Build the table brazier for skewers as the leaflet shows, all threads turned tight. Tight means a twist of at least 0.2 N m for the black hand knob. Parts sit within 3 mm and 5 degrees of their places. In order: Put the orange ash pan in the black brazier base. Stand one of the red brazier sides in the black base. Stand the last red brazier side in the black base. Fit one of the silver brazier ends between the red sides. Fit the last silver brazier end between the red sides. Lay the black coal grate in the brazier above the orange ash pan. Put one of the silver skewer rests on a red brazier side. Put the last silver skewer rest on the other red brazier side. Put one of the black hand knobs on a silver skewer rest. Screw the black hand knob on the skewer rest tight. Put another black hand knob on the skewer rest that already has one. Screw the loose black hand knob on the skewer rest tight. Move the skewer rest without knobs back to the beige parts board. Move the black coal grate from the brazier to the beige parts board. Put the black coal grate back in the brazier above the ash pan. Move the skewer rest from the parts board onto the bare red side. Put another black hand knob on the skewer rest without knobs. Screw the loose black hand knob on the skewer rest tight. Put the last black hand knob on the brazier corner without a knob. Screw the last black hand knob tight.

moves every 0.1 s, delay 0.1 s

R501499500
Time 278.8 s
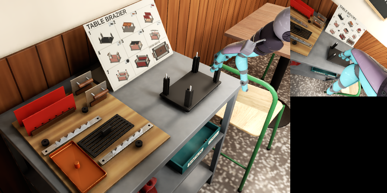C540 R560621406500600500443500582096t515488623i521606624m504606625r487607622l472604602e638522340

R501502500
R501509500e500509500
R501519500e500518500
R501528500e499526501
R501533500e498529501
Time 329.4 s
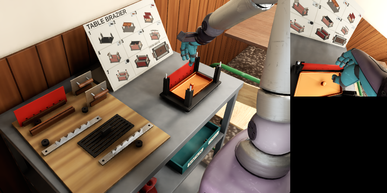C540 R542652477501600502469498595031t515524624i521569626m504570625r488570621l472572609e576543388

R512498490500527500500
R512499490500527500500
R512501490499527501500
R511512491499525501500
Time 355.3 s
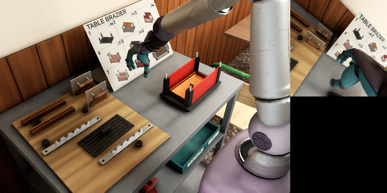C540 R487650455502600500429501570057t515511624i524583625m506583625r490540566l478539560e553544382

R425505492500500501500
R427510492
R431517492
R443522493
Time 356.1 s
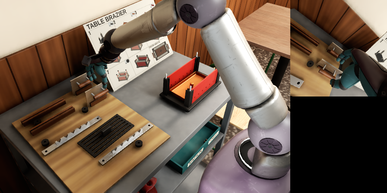C540 R454660451501600500429501570057t515511624i524583625m506583625r490540566l478539560e527557382

hold
R501500500
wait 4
R503499501
hold
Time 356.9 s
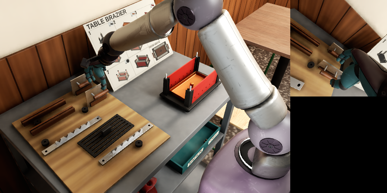C540 R453660451501600500429500570057t515511624i524583625m506583625r490540566l478539560e527558383

hold
hold
hold
R502506498500500501500t500506500i500495500m500495500
R502512497
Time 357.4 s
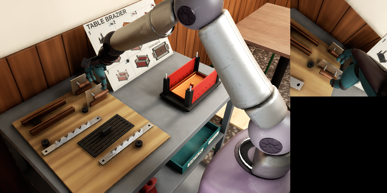C540 R453660451501600500429500570057t515511624i524583625m506583625r490540566l478539560e527558383

R502520496500501501500i500495500m500495500
R501522498t500504500i500495500m500495500
R500523498500500501500t500504500i500495500m500495500
R501519499i500495500m500495500
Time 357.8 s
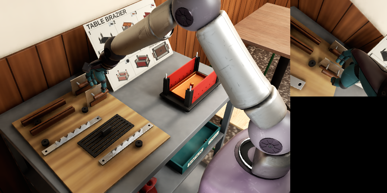C540 R454666450500600500429500571044t515517624i524576625m506576625r490540566l478539560e525560384

R501513500t500504500i500496500m500495500
R502507500t500504500i500496500m500495500
Rt500499500i500496500m500495500
Ri500496500m500501500
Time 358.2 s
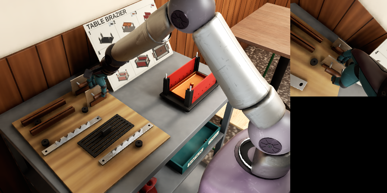C540 R453670450499600500429499570037t515519624i524571625m506571626r490540566l478539560e524561386

Rt500505499i500499500m500498499
Rt501513498i500497499m500495498r500501498l501500498
Rt501519496i499494498m499491497r500500497
Ri499492498l501501497
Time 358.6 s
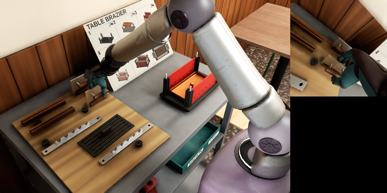C540 R454670450500600500429500570036t515520624i524571625m507571625r490540565l479539559e524561386

Rm499490497r500500497
Rr500500497l501500498
Rr500500497l500500498
Rr500500497l500500498
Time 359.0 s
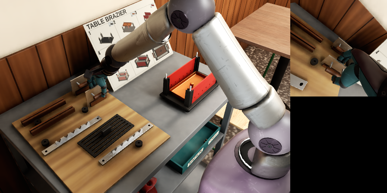C540 R453670450500600500429500570035t515521624i524570625m506570625r490540560l479540555e524561386

R501498500
R501489500r500501497l500501498
R501477500
R502462500
R503450500500501500500m500491497r500501498l500501498
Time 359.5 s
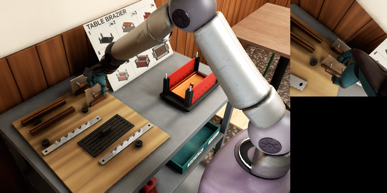C540 R453666450500600500429500570035t515521624i524570625m506570625r490541558l478541553e526559384

R509440500500505500500
R516435499500509500500
R527440499500516500500r499502499
R535450498500521500500
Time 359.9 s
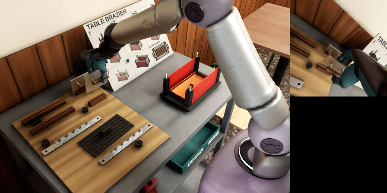C540 R457647450499600500434499576035t515521624i524570625m506570625r490542556l478542551e532552376

R540464498500524500500
R543475499500526500500
R544485499500526500500
R544491499500527500500
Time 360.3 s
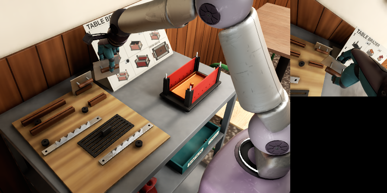C540 R469638450499600500456499590035t515521624i524570625m506570625r490543556l478542551e535548364

R544495498500526500500
R544497498500526500500
R544498498500526500500
R544499499500527500500e493505477
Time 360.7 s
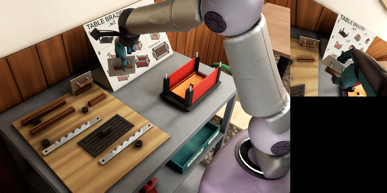C540 R482637449499600500482500598035t515521624i524570625m506570625r490543556l478542551e536548356

R543500499500527500500e491506478
R543500498500527500500
R543499498500526500500
R544499498499526499500
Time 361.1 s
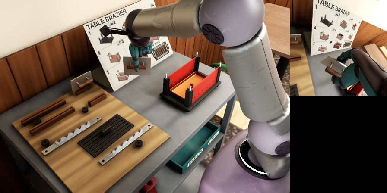C540 R495637449499600500511500599035t515521624i524570625m506570625r490543556l478542551e534549350

R544499498499526499500
R544499498500526500500
R544500498500526500500
R544500498500526500500
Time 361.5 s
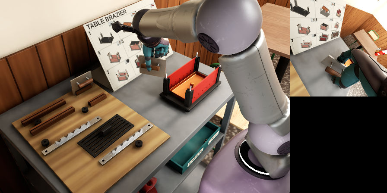C540 R508637449499600500537500593035t515521624i524570625m506570625r490543556l478542551e532551346

R544500499500526500500
R543499499500526500500
R539499498500522499500
R535500498500517500500
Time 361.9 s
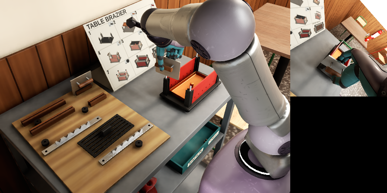C540 R521637449499600500561500579035t515521624i524570625m506570625r490543556l478542551e529553345

R527504498500510500500
R520509499
R513514500
R507516500
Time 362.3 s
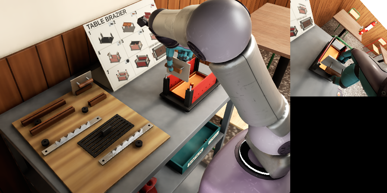C540 R527640448499600501567500574035t515521624i524570625m506570625r490543556l478542551e528553346

R504513500
hold
hold
hold
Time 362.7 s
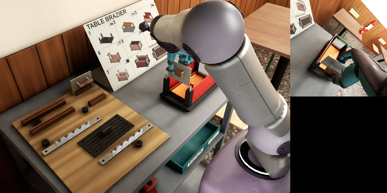C540 R528643448499600500568500574035t515521624i524570625m506570625r490543556l478542551e526554346

hold
R498502503494501497500
R496505505489502494500
R496507505489502493500
R498509504492502494500
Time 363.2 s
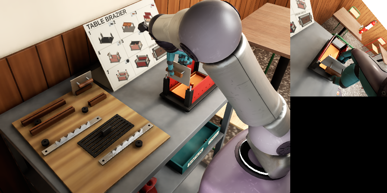C540 R527644449503600495568502573035t515521624i524570625m506570625r490543556l478542551e523556351

R500509501
R501508500
R500506501499500500500
R499504503
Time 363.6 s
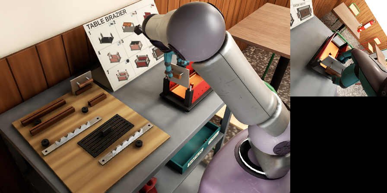C540 R527646449507599490569503572035t515521624i524570625m506570625r490543556l478542551e521558353

R500504502502500503500
R502504499505500505500
R505507496507500507500
R507509495507500508500
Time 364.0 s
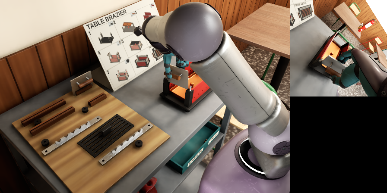C540 R526648450504600492569503572035t515521624i524570625m506570625r490543556l478542551e521557352

R506514495505500506500
R505519497
R503527498
R502534499
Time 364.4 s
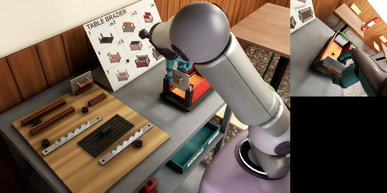C540 R527653449498600497569504572035t515521624i524570625m506570625r490543556l478542551e521558352

R502537499
R502534499
R502527499
R502519499
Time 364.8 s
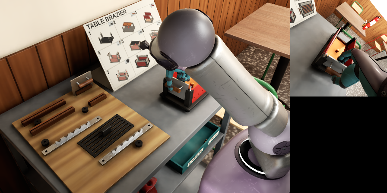C540 R527664449498600497569504572035t515521624i524570625m506570625r490543556l478542551e516562355

hold
hold
hold
hold
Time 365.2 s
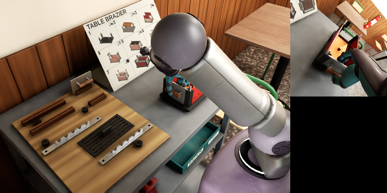C540 R528667448498600497569504572035t515521624i524570625m506570625r490543556l478542551e515563356

R501502500t501509499i499496499m500495499
Rt500501500i500500501m500500501
Rt500498500i500502500m500502500
Rt500496500i500504500m500504500
Rt500490500i500511500m500512499r500499502l500499501
Rt501491500i500511500m500512500r501497503l500500503
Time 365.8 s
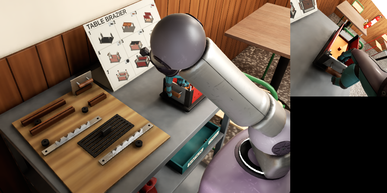C540 R528668448498600497569504572045t514515624i523575625m506576625r490543556l478542551e514564356

Rt501495500m500508500r500499505l500499504
Ri500502500m500502500r500499503l501497504
Rr500501505l501498505
Rr500499505
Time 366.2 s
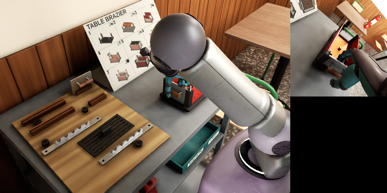C540 R528668448498600497569504572058t515510624i523583625m506583625r490541561l478539556e514564356

R501499500r500499505
R501498500l500500502
R501492500
R502482500
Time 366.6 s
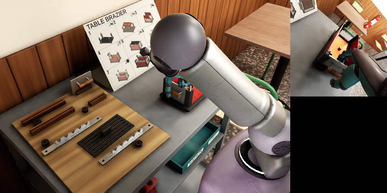C540 R528667448498600497569504572058t515510624i523582626m506583625r490540566l478539559e515563356

R498468500500498500500
R492454500500496500500
R479452500501491500500
R463460501501485500500
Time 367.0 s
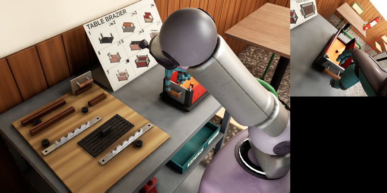C540 R525656448498600497566503575058t515510624i523582626m506583625r490540566l478539560e520558351

R450474502501479500500
R442486503500476500500
R440494503500474500500
R439498502500474500500
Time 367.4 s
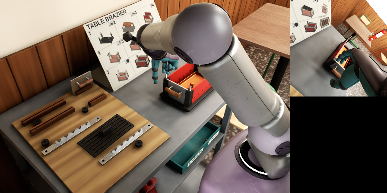C540 R509650449499600497548503588058t515510624i523582626m506583625r490540566l478539560e523556350

R439499502501474500500
R438499502501474500500
R438499502501474500500
R437499502501474501500
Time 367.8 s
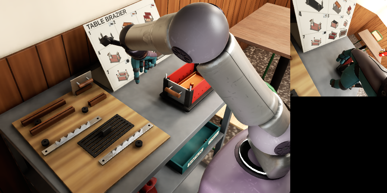C540 R490650449501600498522502598057t515510624i523582626m506583625r490540566l478539560e521557352

R438499502501474501500
R438499502501474501500
R439499502500474501500
R438499502500474501500
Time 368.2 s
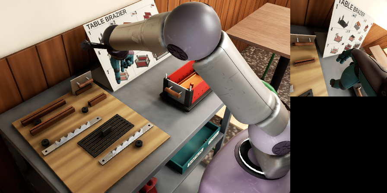C540 R470650450501600499494501600057t515510624i523582626m506583625r490540566l478539560e519559357

R439499503500474501500
R440499504501474501500
R442499506501474501500
R445499509501474501500
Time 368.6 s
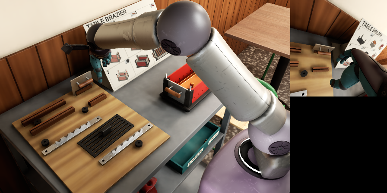C540 R451650450501600499467501594057t515510624i523582626m506583625r490540566l478539560e517562365

R453499516500474501500
R463499526500474501500
R476504536500475502500
R487514544501477502500
